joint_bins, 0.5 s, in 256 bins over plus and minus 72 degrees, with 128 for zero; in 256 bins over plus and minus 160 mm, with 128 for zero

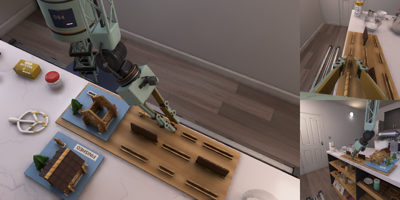R joints -26 52 110 -49 -29 20, 805 519 58, 35 59 -73, 86 -51 0, 26. Torso joints 258. Base. Camera 1246 427 892, -55 2 -84, 4 100 0

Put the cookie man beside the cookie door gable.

128 128 128 128 128 128 11 128 128 128 128
